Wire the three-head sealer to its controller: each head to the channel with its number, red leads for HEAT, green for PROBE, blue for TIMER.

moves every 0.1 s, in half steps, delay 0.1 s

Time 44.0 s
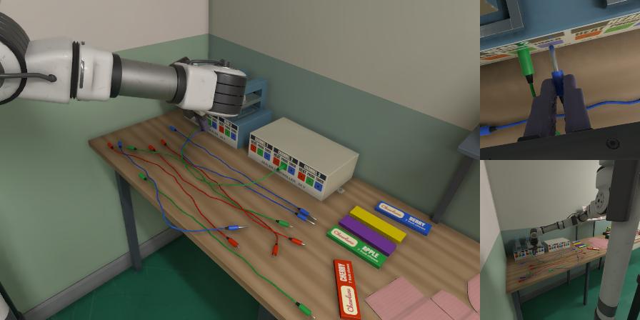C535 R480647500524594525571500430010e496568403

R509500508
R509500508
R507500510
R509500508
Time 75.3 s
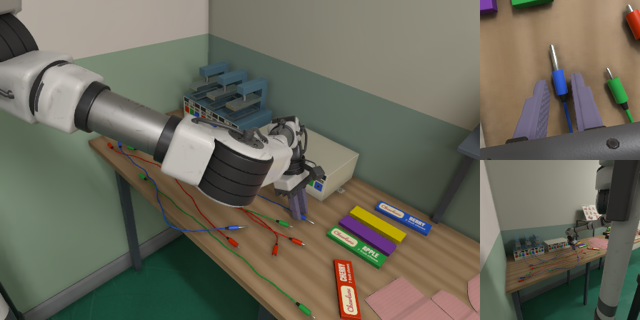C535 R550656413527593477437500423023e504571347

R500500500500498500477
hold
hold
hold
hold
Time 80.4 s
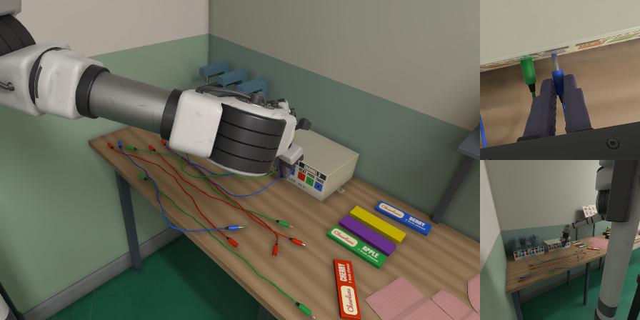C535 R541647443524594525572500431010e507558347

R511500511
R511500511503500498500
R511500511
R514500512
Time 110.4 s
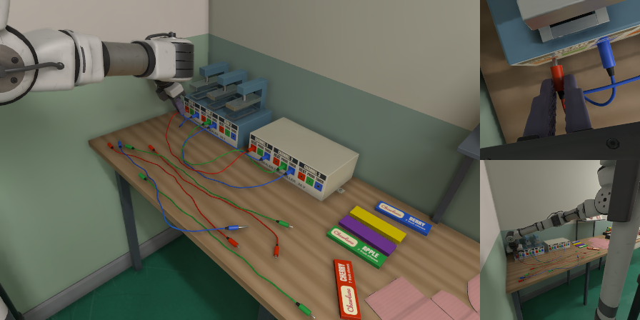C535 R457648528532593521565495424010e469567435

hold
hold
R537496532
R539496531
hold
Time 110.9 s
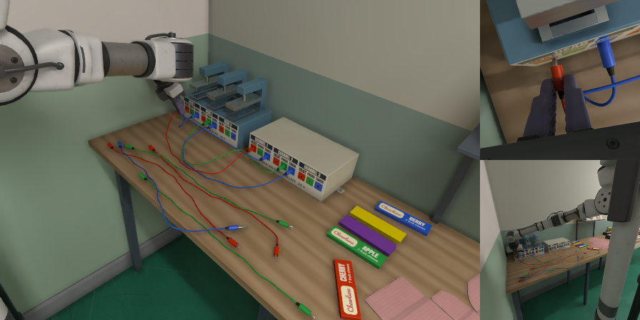C535 R457648528532592521565495424010e469567435

hold
R540494532
hold
R540494532513502490500
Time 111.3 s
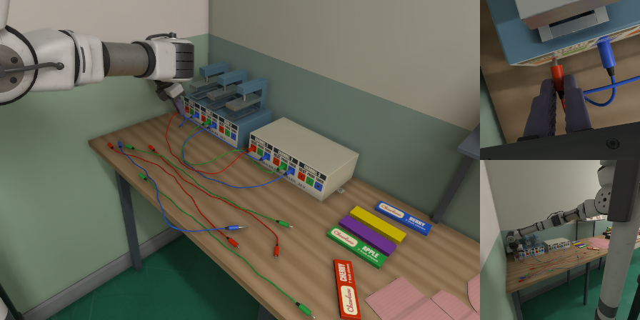C535 R457648528532592521565495424010e469567435

hold
hold
R532496526511498494500e506490498
R524496522509498496500
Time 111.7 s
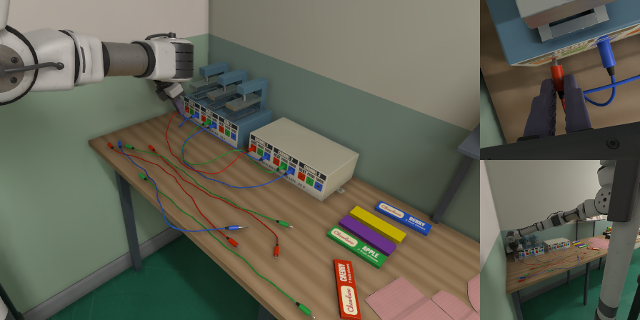C535 R457648528532592521565495424010e468567435

R515498516508498497500
R509498511506496498500
R501500504504496499500
R493500500503496500500
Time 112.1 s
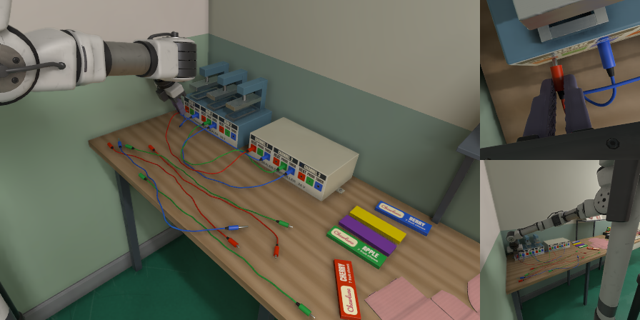C535 R457648528531593522566496425010e470566435

hold
R491502502
hold
hold
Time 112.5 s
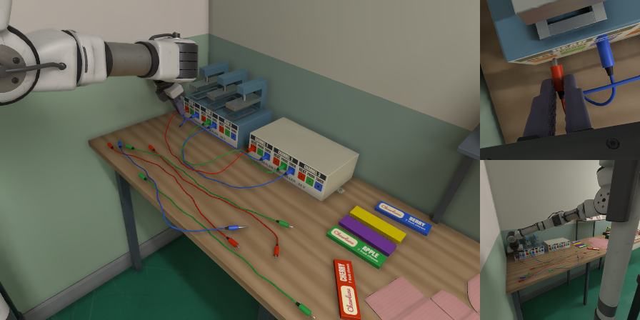C535 R457648527531592523567496425010e471566434

hold
R494500505500498503500
R495500506
R497500510501498502500
R500500510503498500500
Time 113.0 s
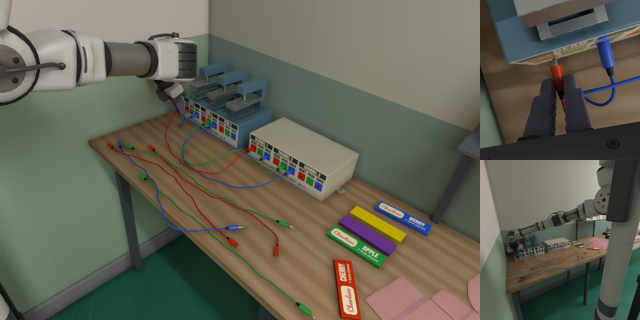C535 R457648527531592522567496425010e470566434

R503500513
R505500516504498499500
R507500520506498498500
R511500524
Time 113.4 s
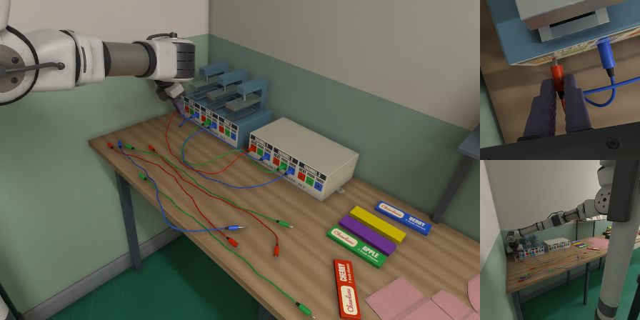C535 R457648528531593521566495425010e469566435

R514500525509496498500
R515500526
hold
hold
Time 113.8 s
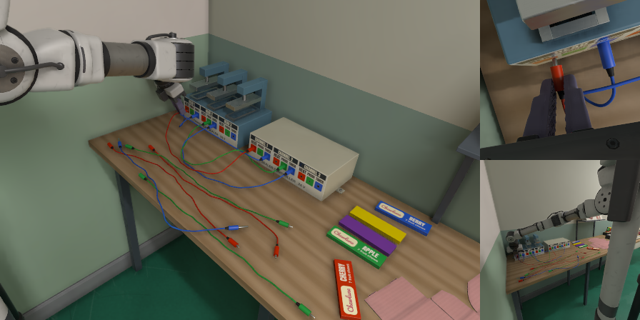C535 R457648528531593521566495425010e469567435

R517498525
R519498525509498496500
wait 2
R522498526
R523496527510498497500
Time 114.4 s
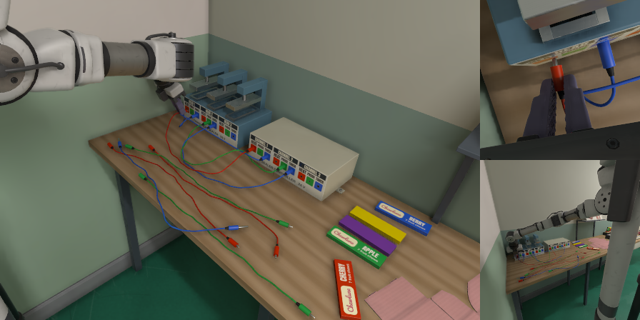C535 R457648528532593521566494425010e468567435

hold
hold
R528496529512498493500
R530496530
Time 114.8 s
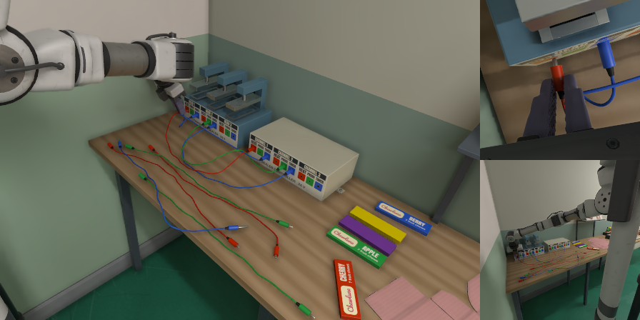C535 R457648528531593521565495425010e469567435

hold
R530496530
hold
hold
R533496530512500493500
R534496532
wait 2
R536496530513500490500
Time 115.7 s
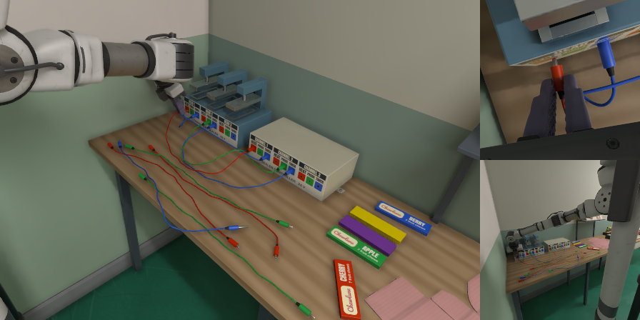C535 R457648528531593521565495424010e469567435

R537496532e502490499
hold
R537494532512500493500
hold
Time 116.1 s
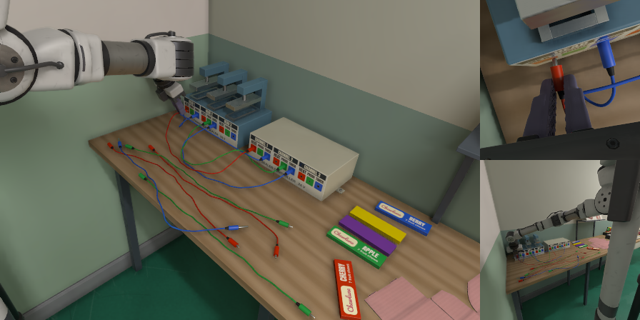C535 R457648528532592521565495424010e469566435

hold
R539496531
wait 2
R532496526
R523496520508498494500
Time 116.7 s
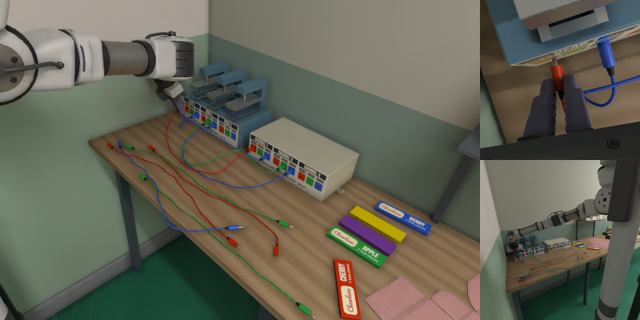C535 R457648528532592521565495424010e469566435

R515498516508498497500
R507498510506498498500
R499500506504496499500
R493500500501496502500
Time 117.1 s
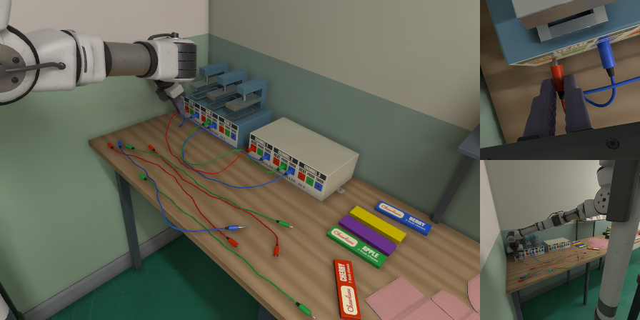C535 R457648528531592522566496425010e470566434

R491500502
R491500502
hold
hold
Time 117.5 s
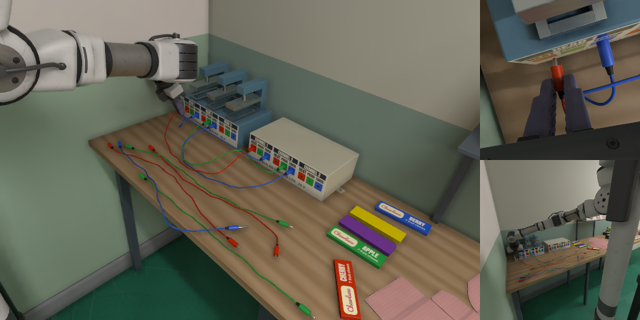C535 R457648527531592523566496425010e470566434

R489504496
R485508487
R482516483502494503500e516502485
R482524483504490505500e518504484
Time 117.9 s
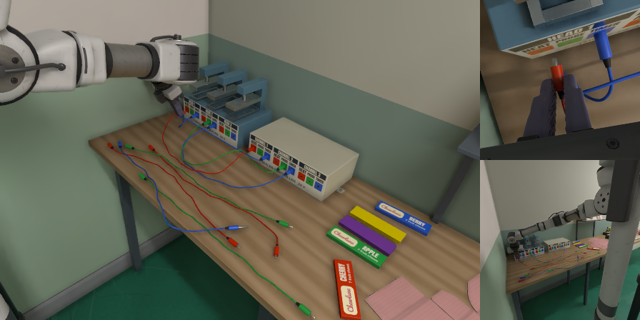C535 R455649526531592523567496425010e471567433

R486528488504490505500
R491530492504490505500
R495526496
R496522498501496502500
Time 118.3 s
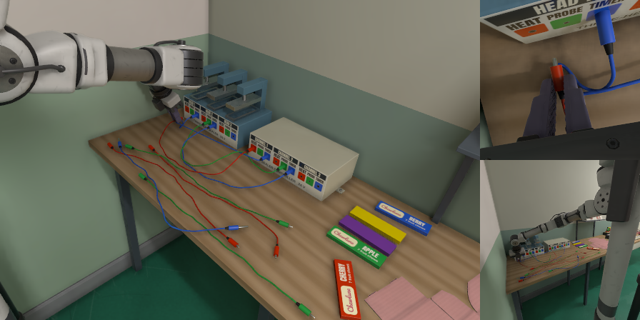C535 R453654523527592527571500430010e474569431

R496514501
hold
hold
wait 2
R500500500500502500500
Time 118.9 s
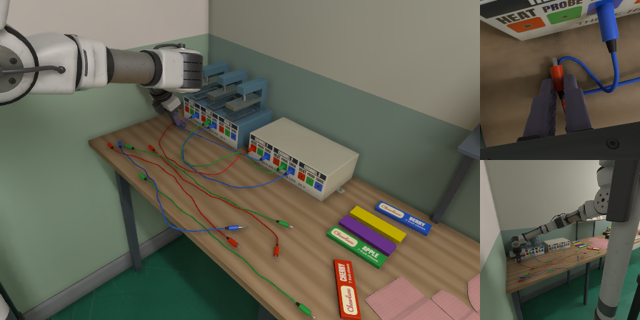C535 R453657523527592528571500430010e474570430

hold
R498500501500500500500
hold
R500500500500502500500
hold
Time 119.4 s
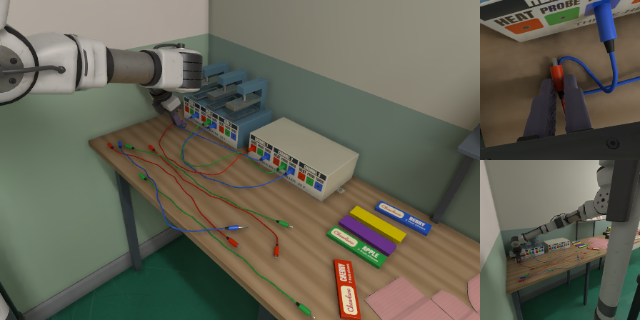C535 R453657522528592527570499429010e473570430

hold
hold
R498500501500498500513
hold
hold
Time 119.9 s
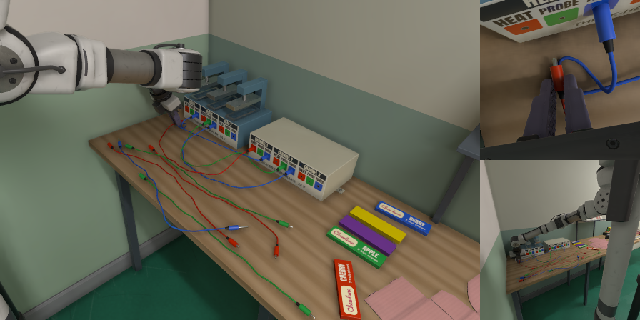C535 R454656522528592527570499428010e473570430

hold
hold
hold
hold
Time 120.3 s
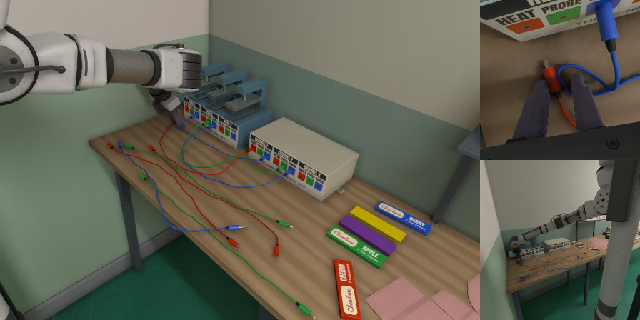C535 R453656523528592527570499429023e473570430

hold
hold
hold
hold
hold
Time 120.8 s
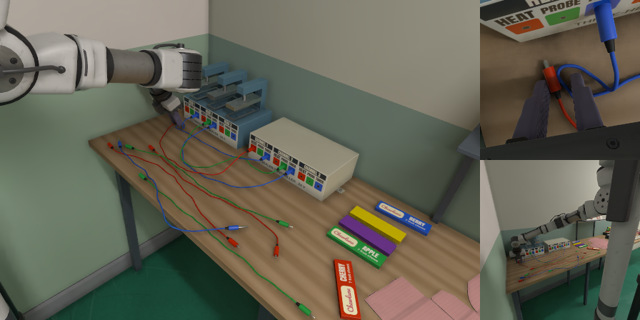C535 R453656522528592527570499429023e473570430

R497492500501496502500
R496484501502492503500
R496480505501488504500
R499482506498488504500
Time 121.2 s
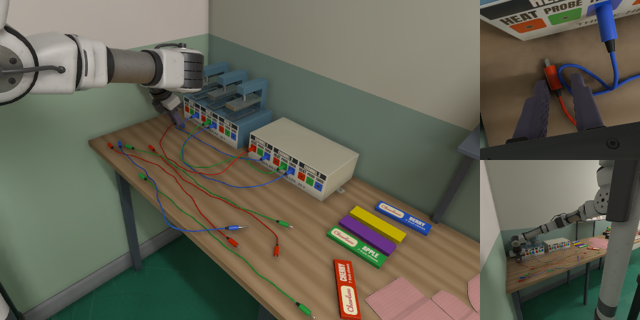C535 R453655523526592528572501431023e475570430

R500488507496490505500
R501494504
R500498503498496501500
hold
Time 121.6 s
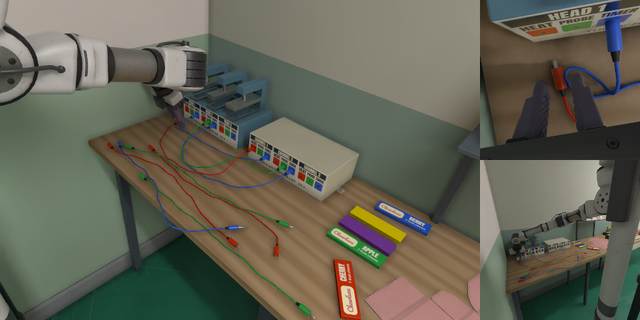C535 R453652524521593528577502436023e476568429

hold
hold
R498500497500498500494
R495500494500492500500
R490502487500484500500
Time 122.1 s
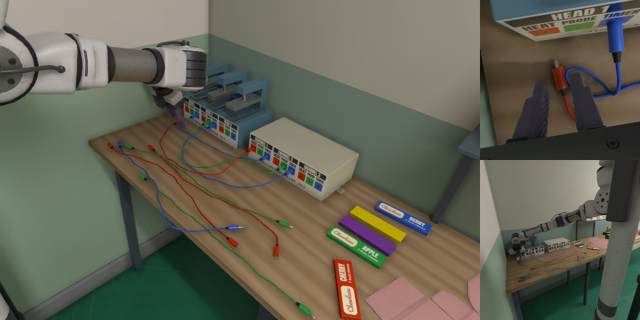C535 R452652524521594529578502437023e476568429

R485502484499478498500
R483502481499474498500e516490491
R481504482499474498500
R487510487499482498500
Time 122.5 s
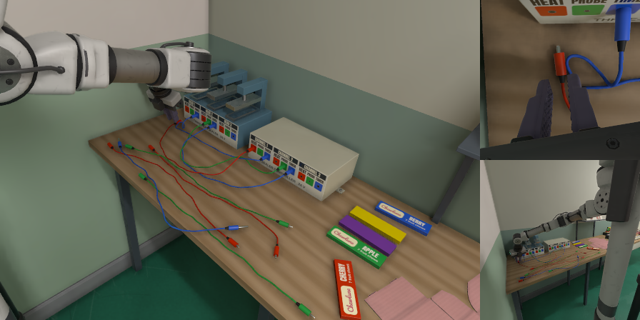C535 R450652521518593531585501447017e479568427

R493516490497490500500
R496520495498494501500
R497520500
R491512504
